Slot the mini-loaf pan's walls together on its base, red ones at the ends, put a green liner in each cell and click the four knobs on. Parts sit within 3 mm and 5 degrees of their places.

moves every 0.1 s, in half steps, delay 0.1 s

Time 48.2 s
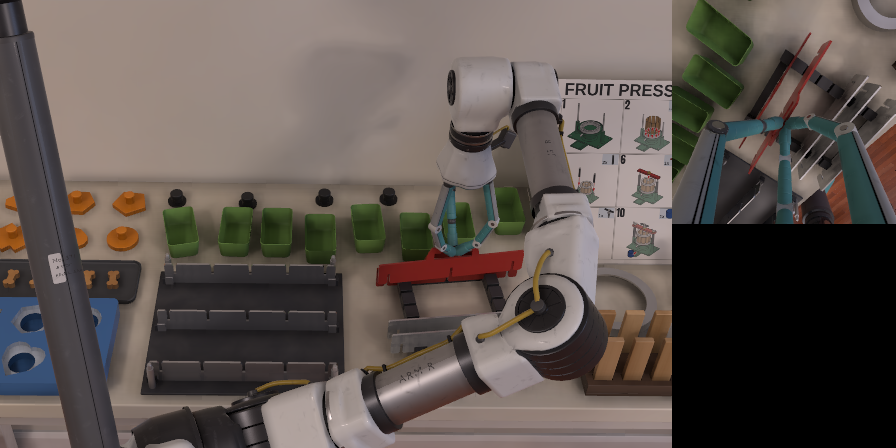C542 R551755525500600500522500403000t500493698i504503698m497503699e565704439

R381462475500452500500
R370484473500452500500
R368492472500450500500
R365496470500450502500
R365496470500450502500
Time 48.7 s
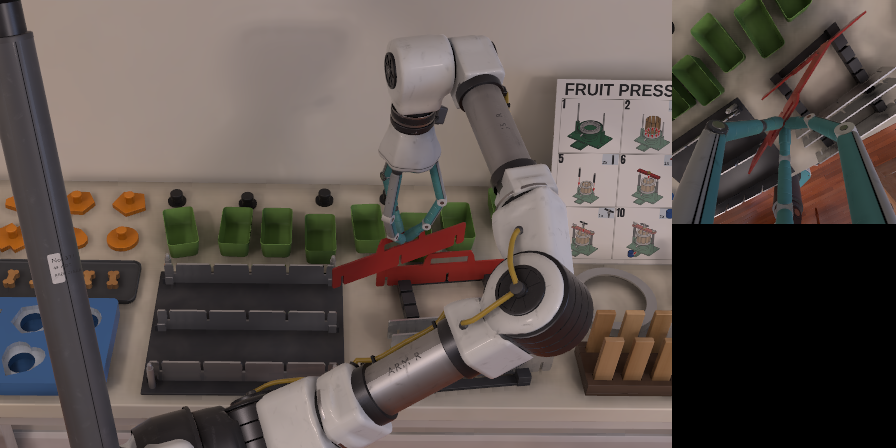C542 R527749521501600500553500415000t500493698i504503698m497503699e561699441

R365498470500450502500
R366498472500450502500e481486547
R365498470500450502500
R365498470500452502500
R365496470500452502500
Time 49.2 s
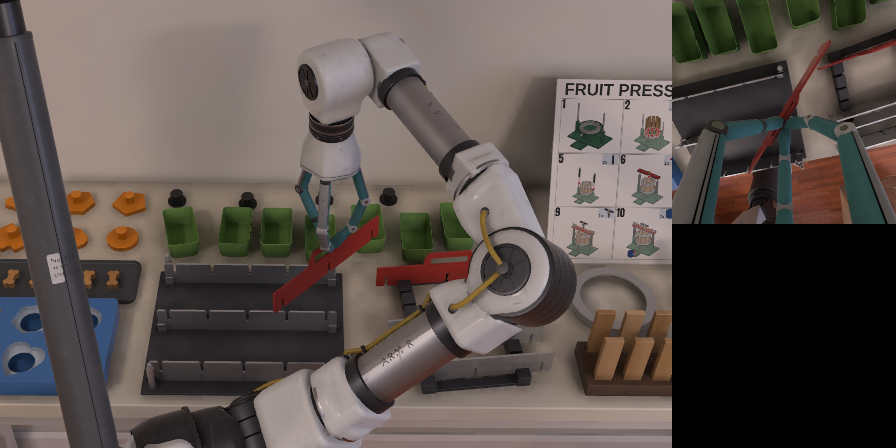C542 R500749516501600501579500439000t500493698i504503698m497503699e555694449

R365496470498452502500
R366498472498450502500e452472563
R366498472498450502500e453484579
R366498472500450502500e449486582
R366498472500450502500e445492591
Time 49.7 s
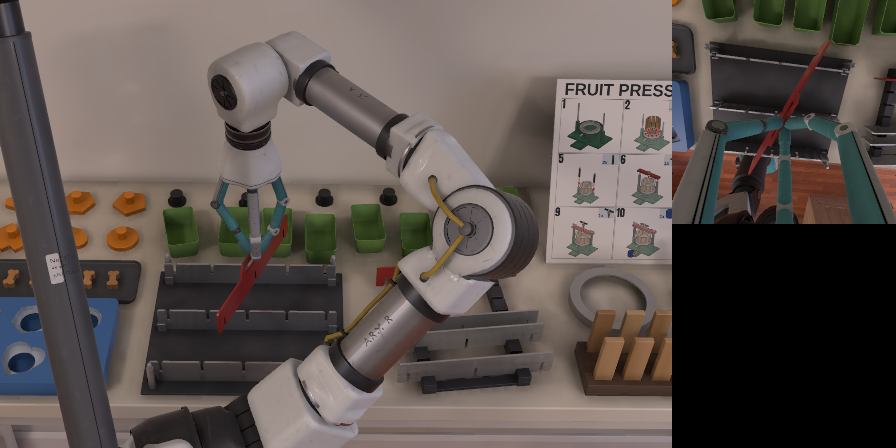C542 R473749510501600500595499469000t500493698i504503698m497503699e544687460

R370504472500452502500e442498598
R376514472498454502500e443506599
R404528479498466502500e457516588
R435534483498478502500e472518565
R467526488
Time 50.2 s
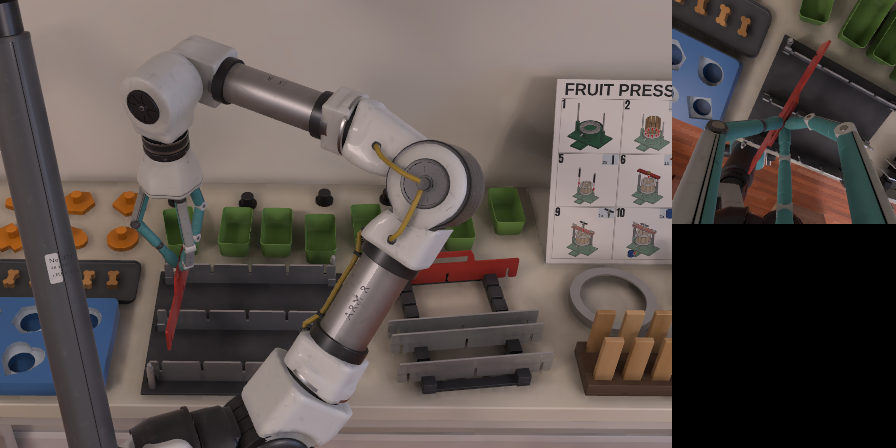C542 R449752506501600500600499499000t500493698i504503698m497503699e533687477

R484514493
hold
hold
hold
hold
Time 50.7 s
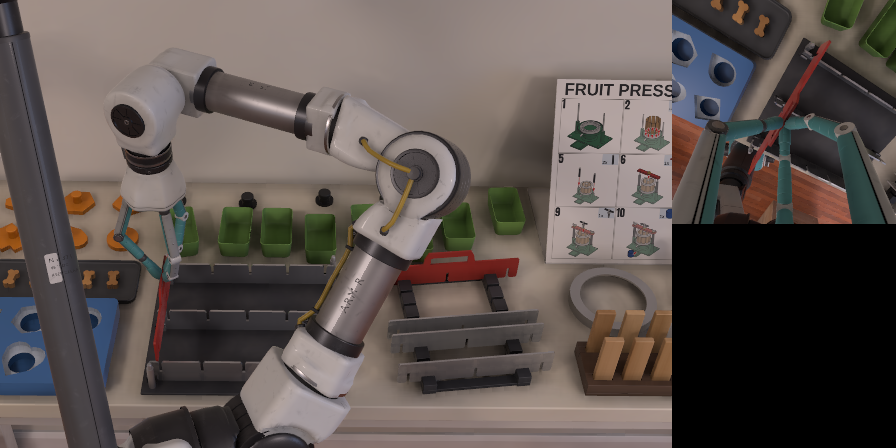C542 R446755505500600500600500502000t500493698i504503698m497503699e532687479

R499506496
R501516496500500502500
R501528496
R500538498
R500542498
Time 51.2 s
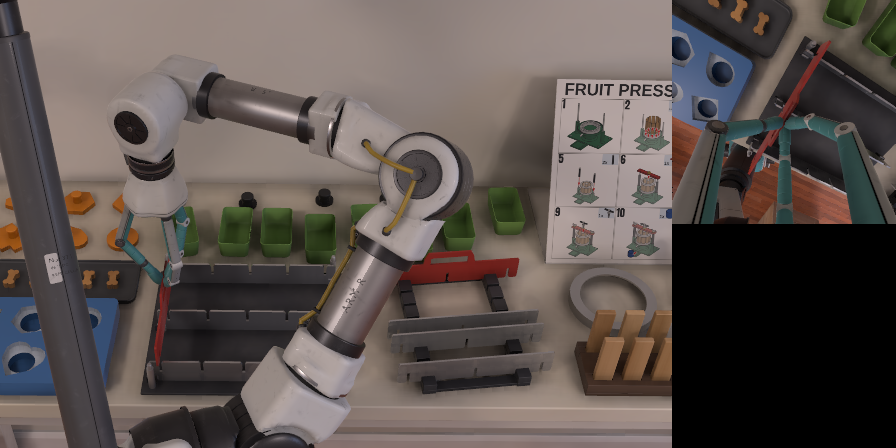C542 R446759505499600500600501502000t500493698i504503698m497503699e533688480

R498542498
R499536496
R499532496
R499528496
R500526498
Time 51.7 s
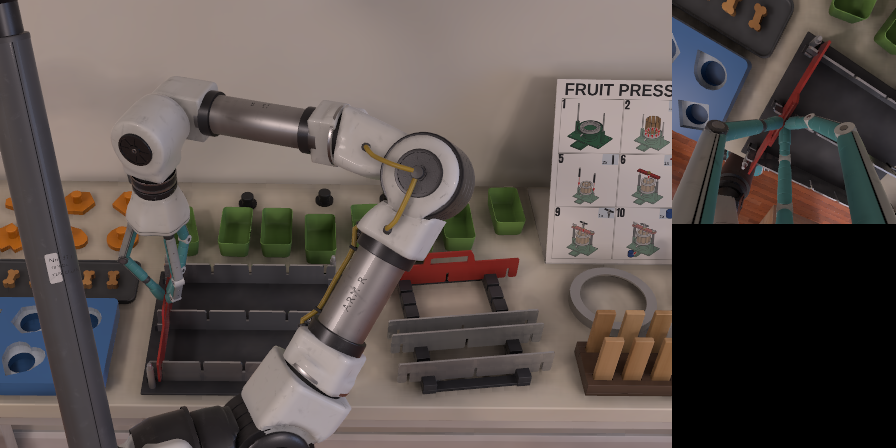C542 R446767505499600500600501502000t500493698i504503698m497503699e533690482

R498518498
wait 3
R500500498t500520492i476485488m523485487
R500498498t500507498i492495497m508495497
R500496498t500499500i501500500m499500500
R500492498t500499500i501500500m499500500
R499478496t500499500i501500500m499500500
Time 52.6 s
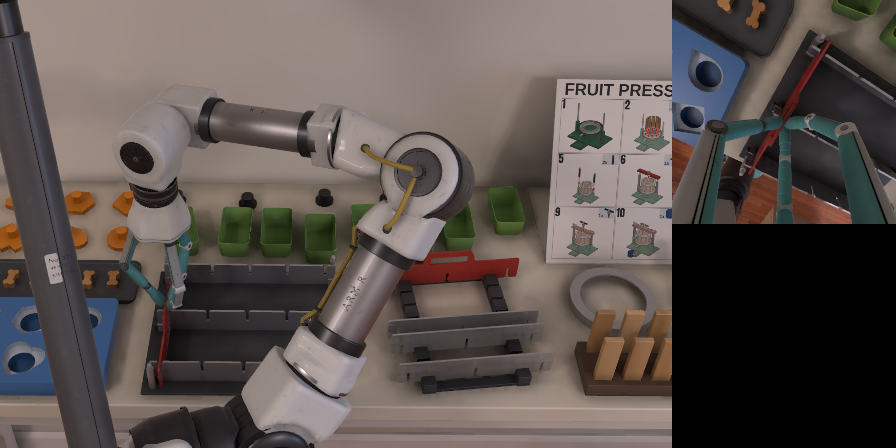C542 R446769505499600500600501502002t500491699i506504699m495504699e533690482

R503458495500504500500t500499499i501501499m499501499
R518438496502514500500t500495500i505502500m494503500
R540430498502526500500t500493500i506503500m492504500
R577444499500536498500t500496501i505502501
R608464498500542498500i503501501m497501500
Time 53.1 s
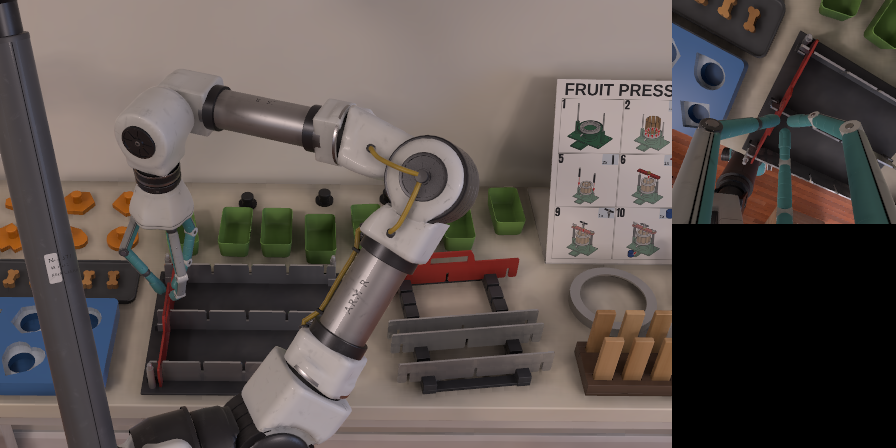C542 R450760505499600501600501493015t500485699i511507699m488508699e538690477

R630484498500546498500
R640494498500548500500e608586462
R644498497500550500500t500499500e607600464
R644498497500550498500e598608470
R644500497499550496500e587606464
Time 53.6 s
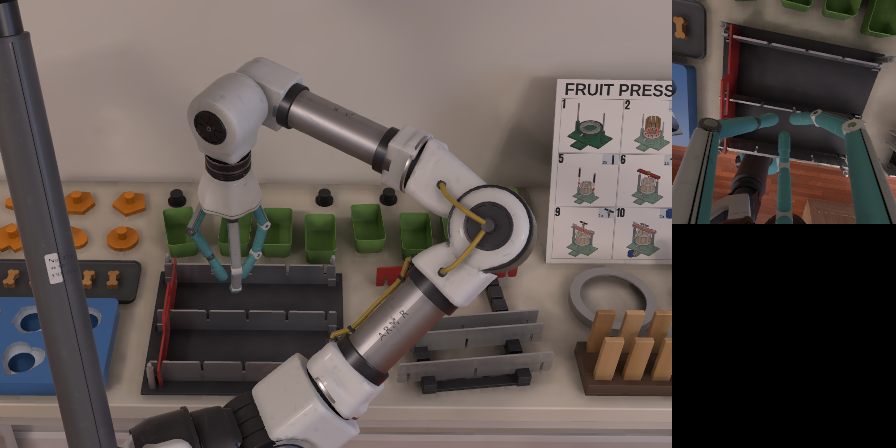C542 R477757505498600501592502462018t500484699i513508700m487508699e559707468

R642498497499550496500e575594450
R642498497499550496500e566580433
R642496497500550498500e553564422
R642498497500550498500e542542406
R644498497499550496500e527514384
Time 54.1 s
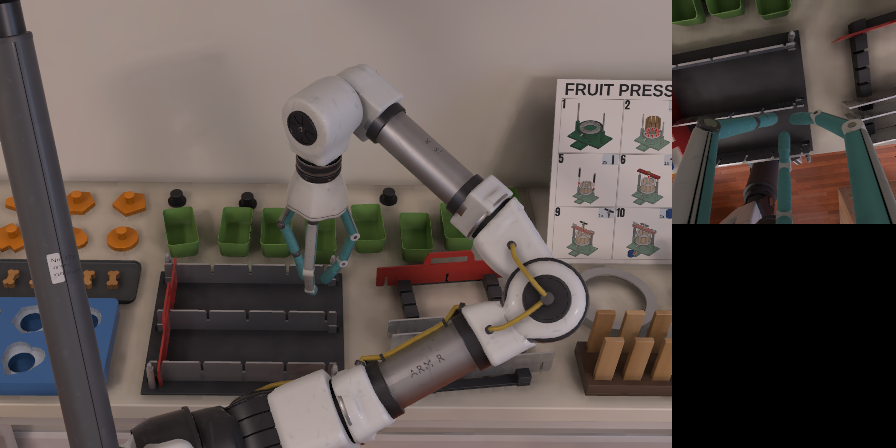C542 R506757506498600500574501432018t500484699i513508700m487508699e573723455

R646498497499550496500e509480363
R646496497499550496500e489452355
R648496496502550498500e469434359
R648496496502550498500e464438385
R648498496502550498500e473462418
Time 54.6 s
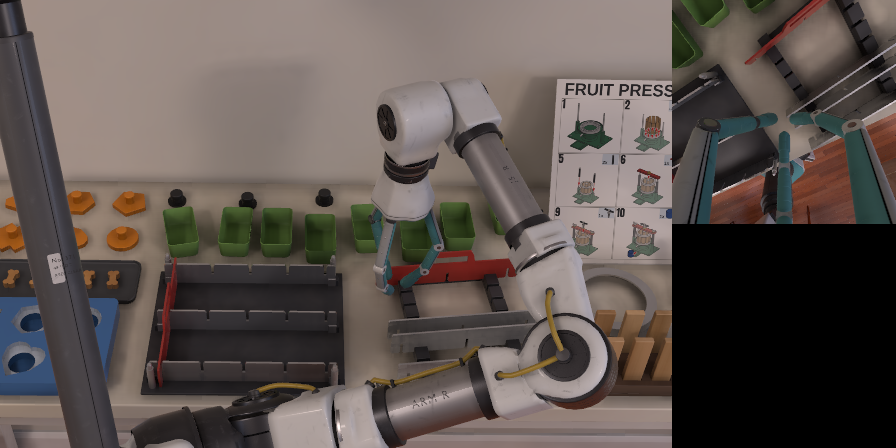C542 R535757506499600499546500411018t500484699i513508700m487508699e571714427

R642502497502550498500
R624522497502544498500
R597542496502538498500
R561554498
R530556498
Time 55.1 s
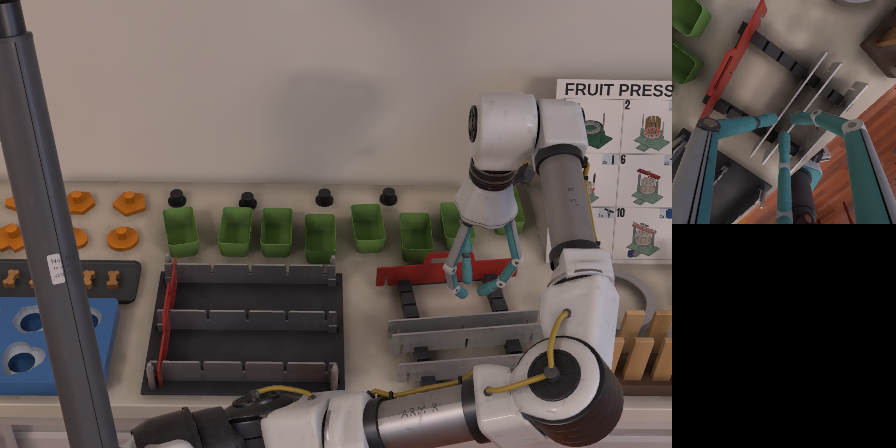C542 R561762506499600500517500401018t500484699i513508700m487508699e570714419

R510540498
R502520498500502498500
hold
hold
R497498496
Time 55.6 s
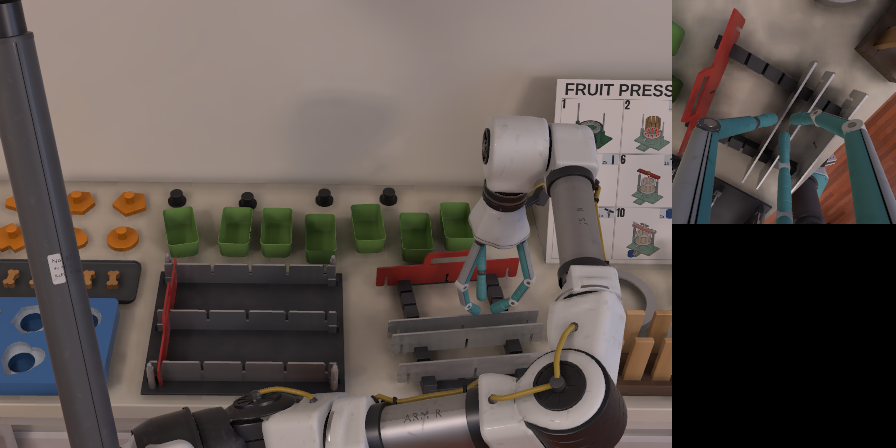C542 R563768506500600500513500401018t500484699i513508700m487508699e570716418

hold
R497506496
R498520498
R498532498
R498536498
R498528498
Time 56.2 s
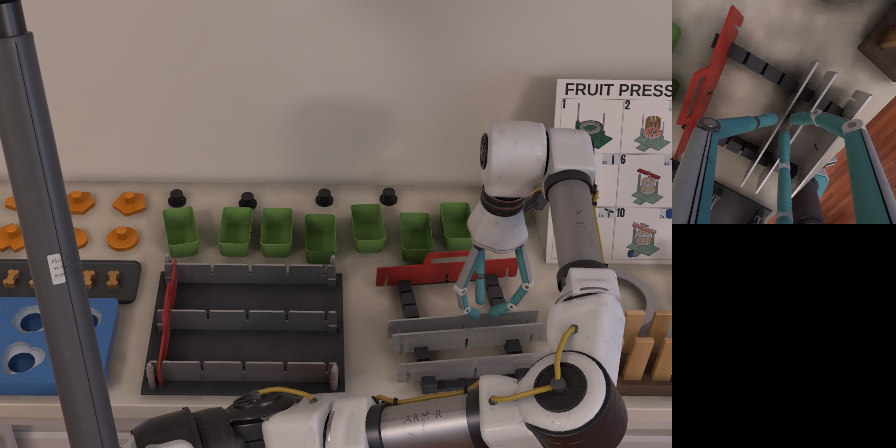C542 R563772506500600500513500401018t500484699i513508700m487508699e571717418

hold
R497506496
hold
hold
hold
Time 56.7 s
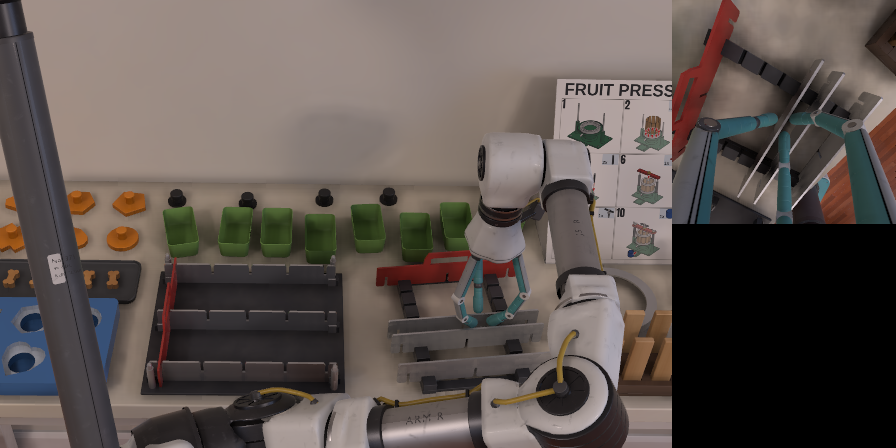C542 R563775506500600500513500401018t500484699i513508700m487508699e571718417

Rt500503500i497498500m502498500
Rt500505500i495497500m504497500
Rt500505500
Rt500505500i495497500m504498500
Rt500505500i495497500m504498500
Rt500505500i495497500m504498500
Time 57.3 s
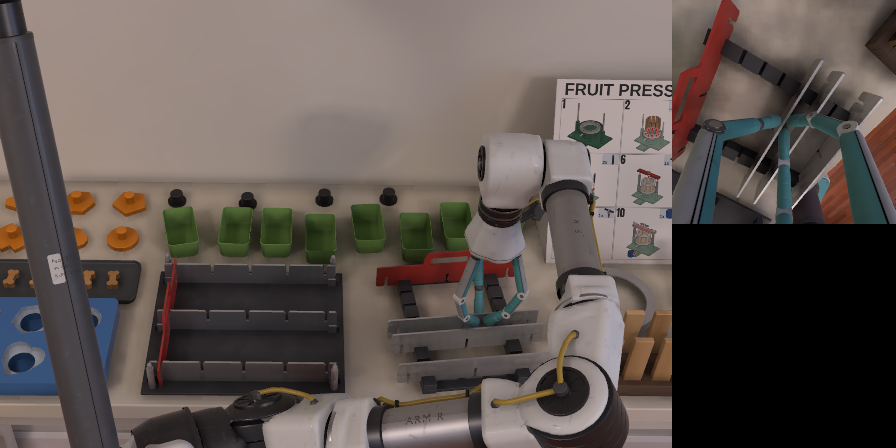C542 R563775506500600500513500401006t500490700i507504700m491505699e571718417

Rt500500499i500500499m504497500
Rt500499499m504497500
Rt500507497i492494496m506496497
Rt500520493i477486489m520488489
Rt500531486i464479479m533480479
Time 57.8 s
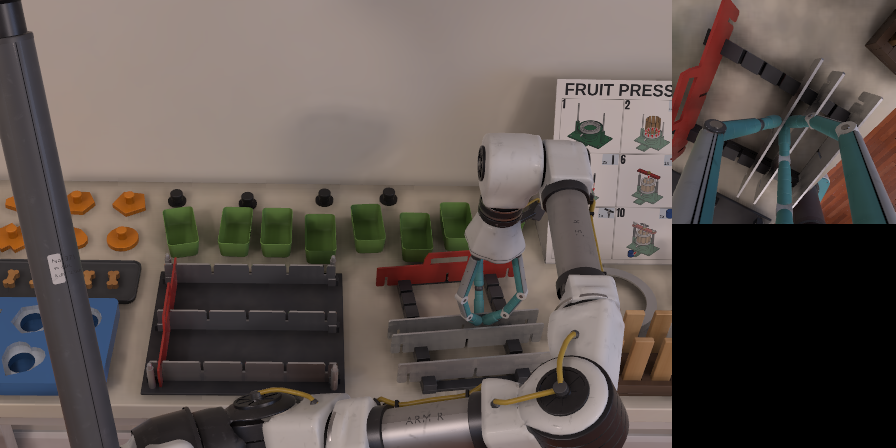C542 R563775506500600500513500401001t500491699i505503699m495503699e571718417

Rt500533484i461476475m538478475
Rm537478476
Ri462476476
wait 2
R500480498
R500462498
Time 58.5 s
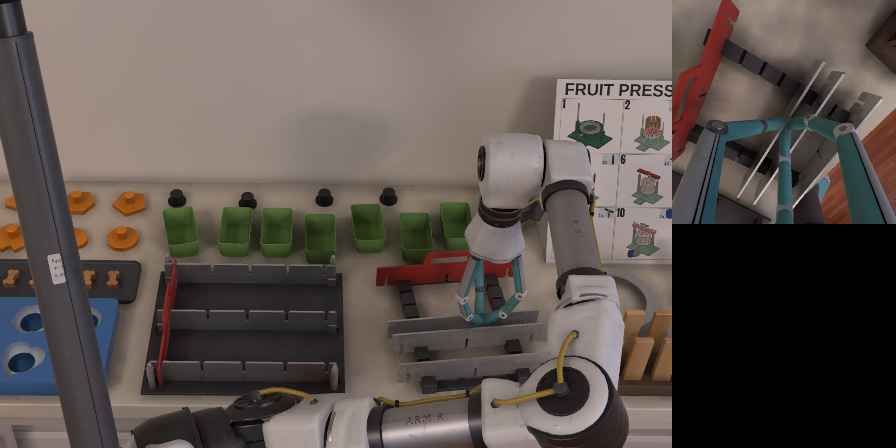C542 R563775506500600500513500401000t500494698i503504698m496504699e571718417

R498434498500494500500
R491414498500486500500
R471402500500474502500
R447402501500464502500
R414424501500456502500
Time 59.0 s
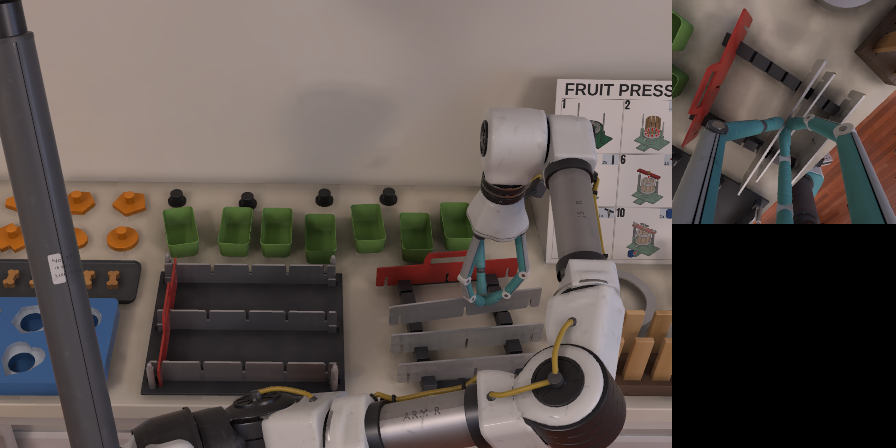C542 R561761506500600500522500402000t500494698i503504698m496504699e569713420

R393450504500452502500
R376476505498450502500e492480540
R371488506498450502500e485468538
R368494504498450502500e484468544
R368496504498450502500e488474551
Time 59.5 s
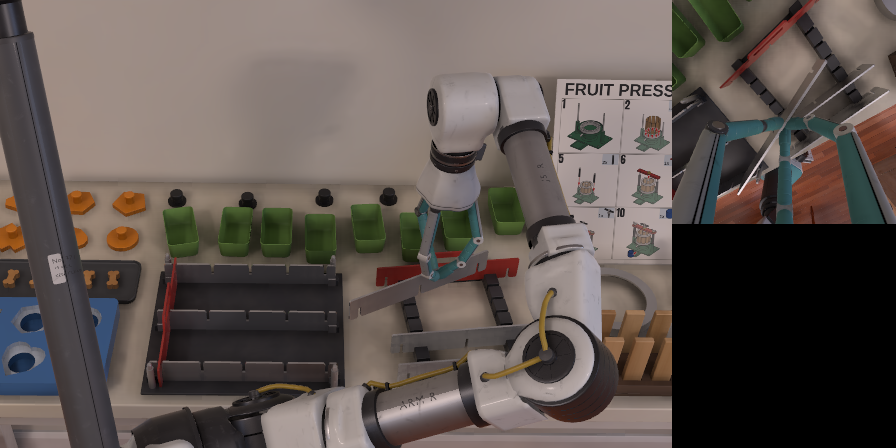C542 R539753508499600499553500415000t500494698i503504698m496504699e566707427

R368498504498450502500
R369500506498450502500
R368498504499450504500
R368498504499450504500
R368496504499450504500e466464572
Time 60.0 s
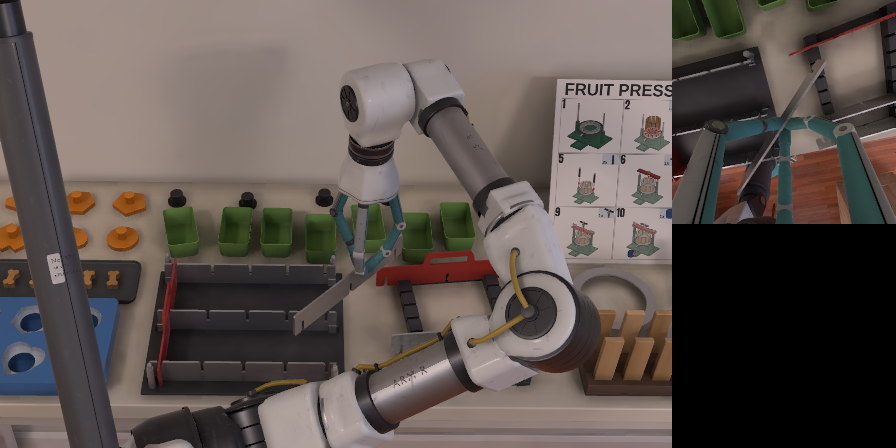C542 R512753509499600498579499439000t500494698i503504698m496504699e562701440

R366498505498450502500e461466579
R366496505498450502500
R368498504498450502500
R368498504499450504500
R368500504499450504500e438466584
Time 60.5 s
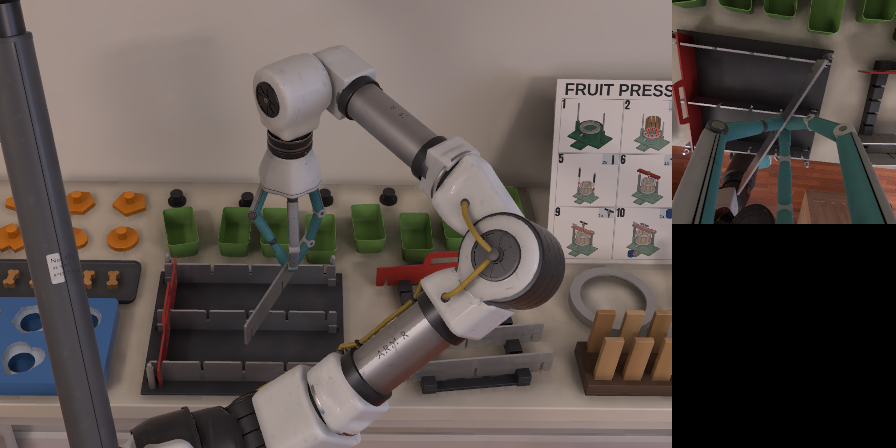C542 R486753510500600496595499470000t500494698i503504698m496504699e551691455

R372512504498450502500e443486599
R383524506498454502500e447496601
R411538504498466502500e465512589
R443544499e486522570
R473534497e501524547
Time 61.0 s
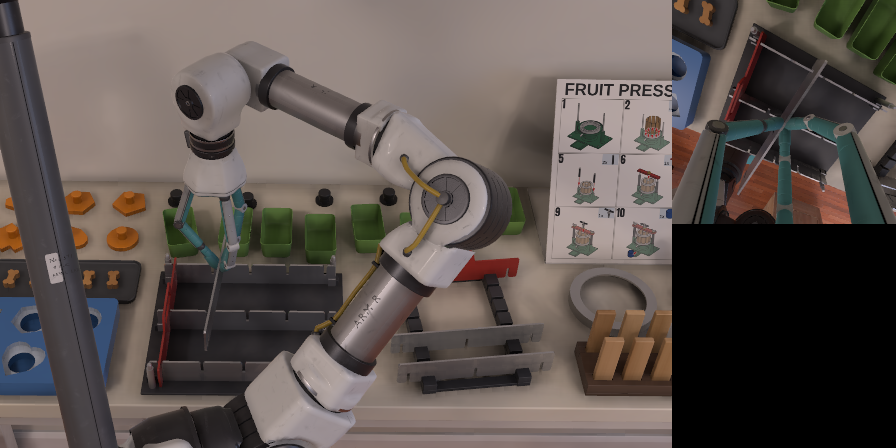C542 R463758512501600495600499500000t500494698i503504698m496504699e540689471

Re505520525
hold
R497498496
hold
hold
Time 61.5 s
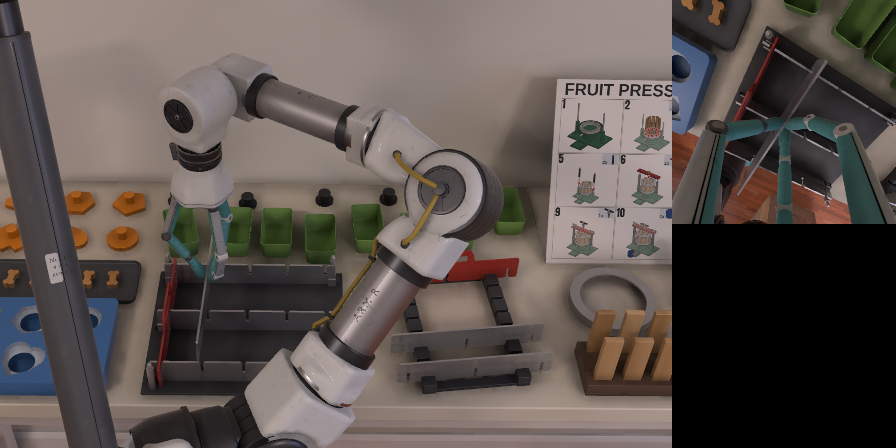C542 R461761512500600495600500502000t500494698i503504698m496504699e541691474

R497506496502498498500
R497516495503496495500
R495530495
R497538495
R497542496
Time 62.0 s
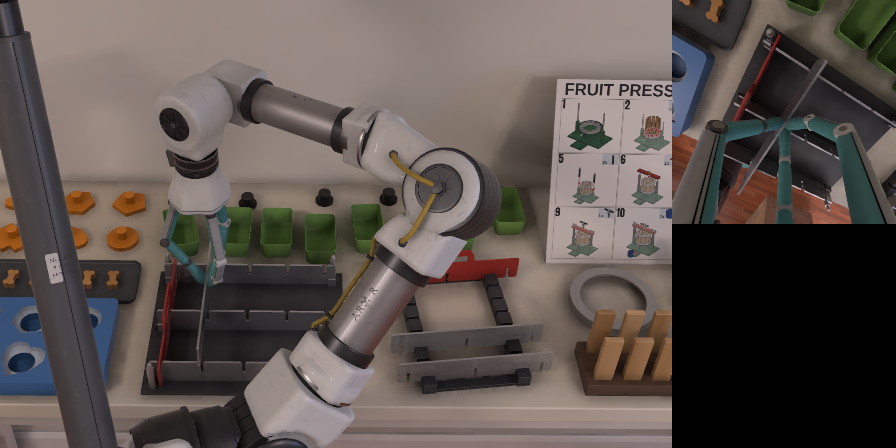C542 R461765511502600496600498503000t500494698i503504698m496504699e540690475

R500542498
R499538496
R499532496
R499528496
R500526498
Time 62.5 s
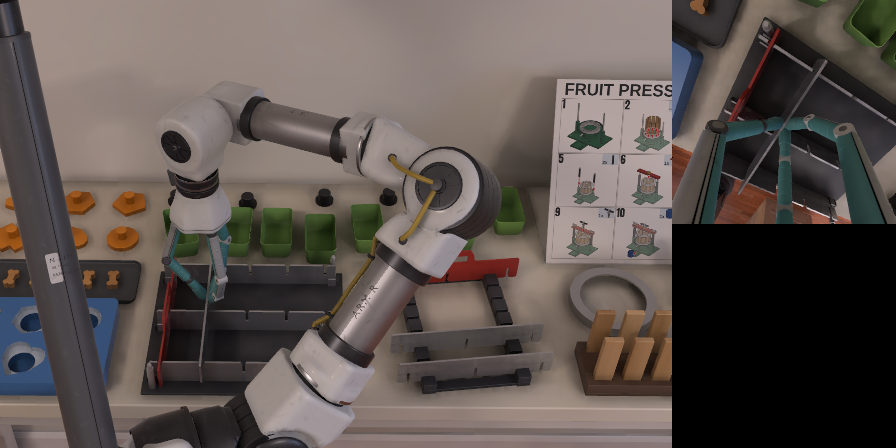C542 R461773511502600496600498503000t500494698i503504698m496504699e541692477

R498518498
hold
hold
hold
R500498498500500498500t500516494i480487490m520488490
Rt500499500i500500501m500500501
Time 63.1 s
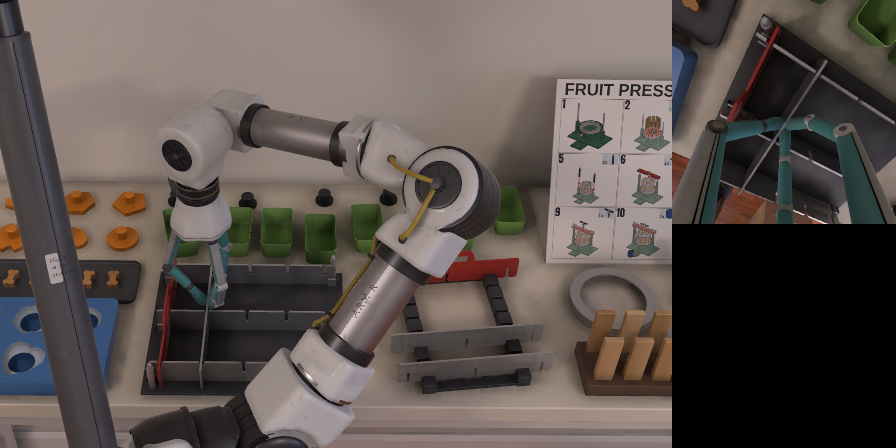C542 R461776511502600496600498503000t500494698i503504698m496504699e540693478

R500496498i501500500m499500500
R500492498t500499500i501500500m499500500
R499478496t500499499i501500499m499500499
R501462496502504500500t500498499i502501499m499501499
R513448495502512500500t500493500i508503500m494503500
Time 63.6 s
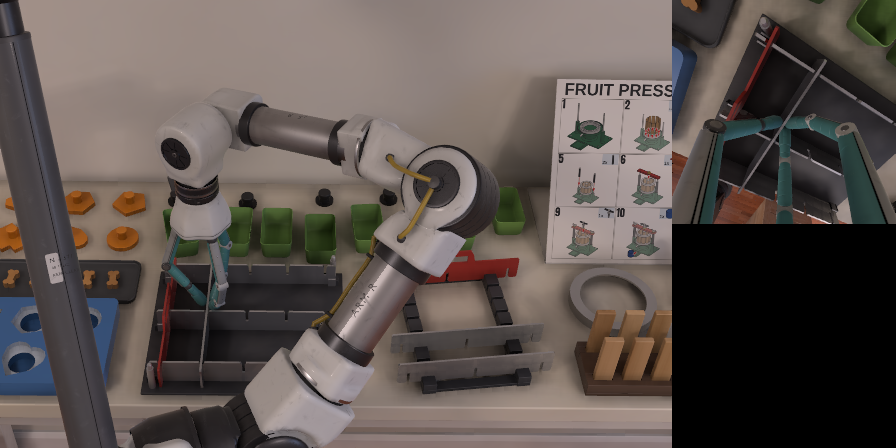C542 R461774511503600496600497503004t500490698i506505699m493505699e540692477

R529446494502522500500t500493501m493503500
R559458490500532500500t500497501
R585474487500540502500t500500501
R603488485500544502500
R615496483502546500500
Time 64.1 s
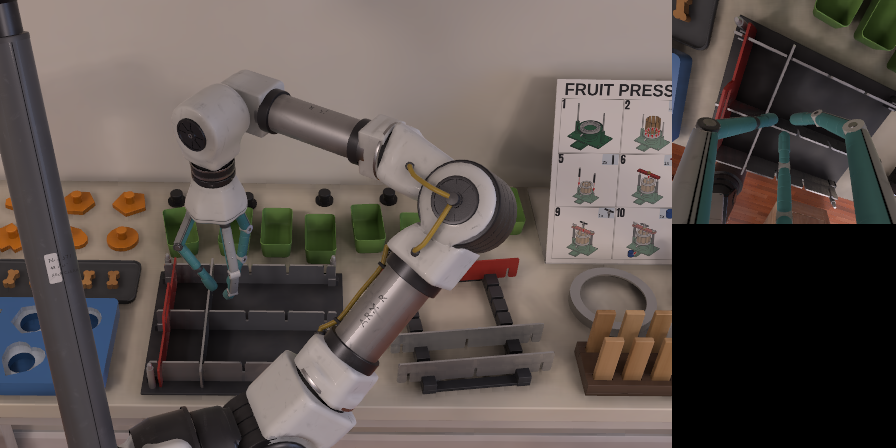C542 R471766510501600496599498484018t500485699i513508699m487508699e551697468

R617498482502546498500
R619498482502548498500
R619498482502548498500
R617498482502548498500e564574436
R617498482500548498500e542534406
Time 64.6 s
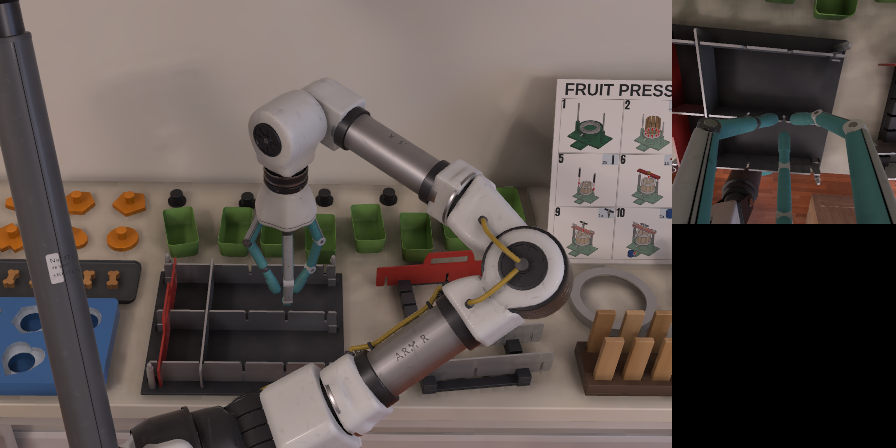C542 R495766507499600497588499453018t500485699i513508699m486508699e568714458

R618496480502548498500e521498375
R620496480502548498500e505478362
R620498480502548498500e494476369
R621498481502548498500e493488387
R621498481502548498500e495500407
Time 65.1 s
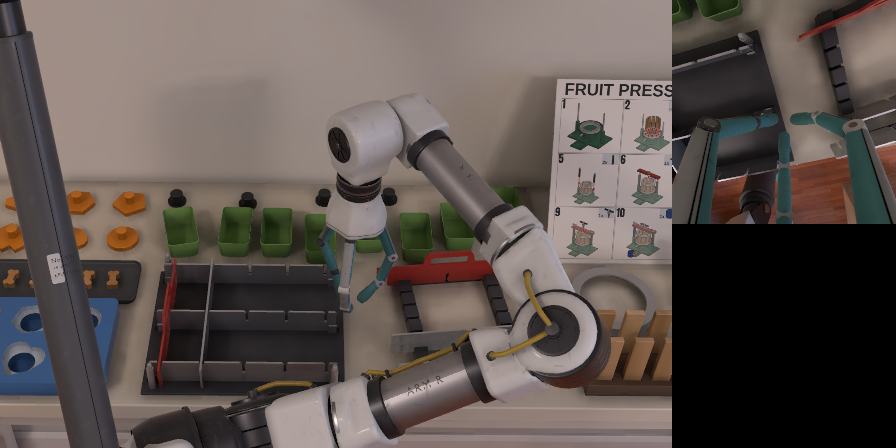C542 R519766505499600498568499427018t500485699i513508699m486508699e570712432

R621498481502548498500
R621498481502548498500
R621498481502548498500
R619498482502548498500e499516455
R617498482502546498500e501518465
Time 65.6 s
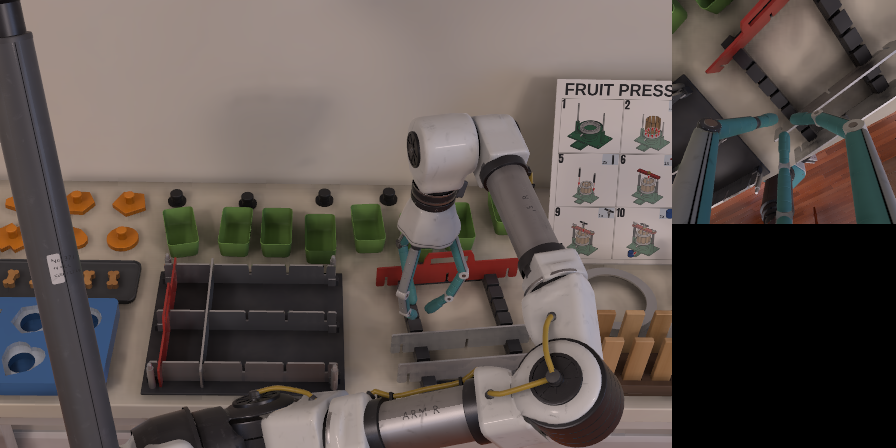C542 R543766502499600499540500408018t500485699i513508699m486508699e569714417

R611498483502544498500e501514473
R591504486500536498500e500510482
R567510486499524496500
R537510490499514496500
R517506494
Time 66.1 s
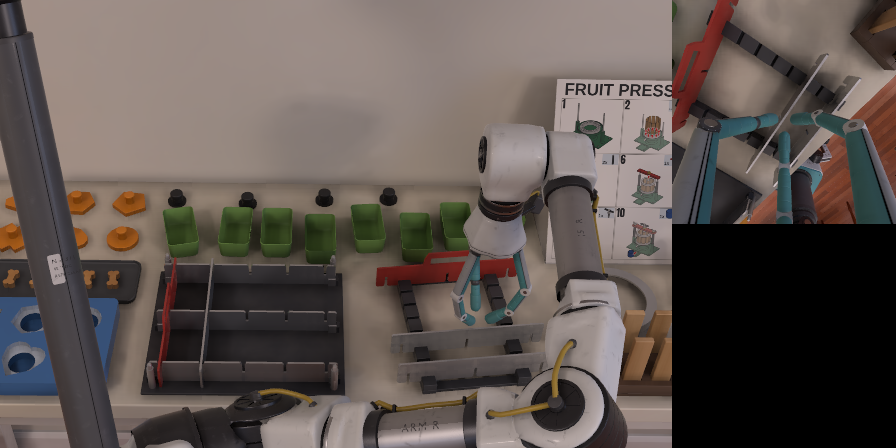C542 R563767499499600500515500401018t500485699i513508699m487508699e569716412

hold
hold
hold
R498514500
R498528500
R498538500
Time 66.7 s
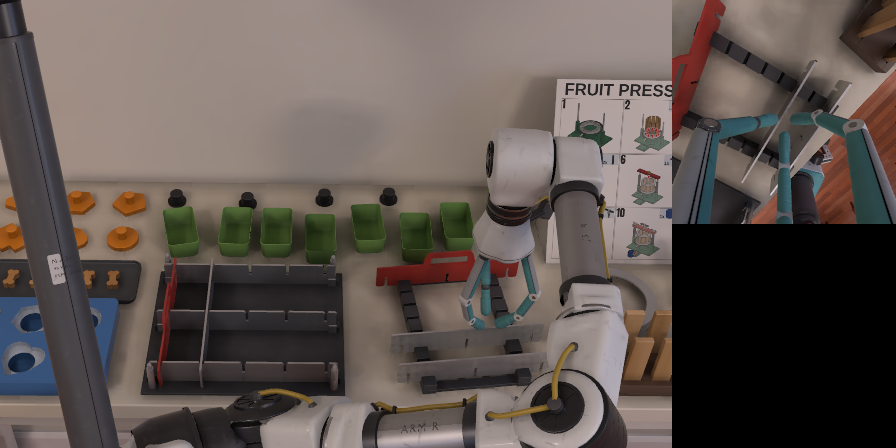C542 R564769499500600500513500401018t500485699i513508699m486508699e569717411

R498534498502500502500
R498522498
R498510498
hold
hold
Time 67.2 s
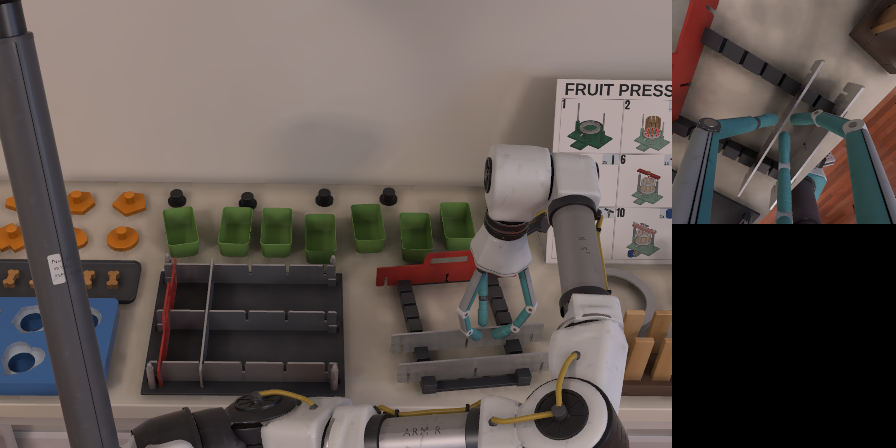C542 R564775499500600500513500401018t500485699i513508699m486508699e570719410

hold
Rt500502500i498498500m501499500
Rt500505500i496497500m503498500
hold
Rt500505500i496498500m503498500
Rt500505500i496498500m503498500
